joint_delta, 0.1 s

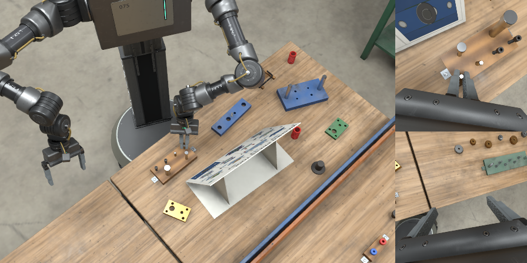R joints 108 53 -116 112 -67 -18 -57, 560 -391 272, 40 -11 -91, 35 -90 26, 110. L joints 70 12 -113 104 -56 -49 -25, 455 51 43, 40 -14 -91, -34 -94 0, 9. Torso joints 907. Base. Camera 1265 -148 1679, -46 14 -88, 28 96 1

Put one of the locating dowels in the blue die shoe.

L500500500500500500500491
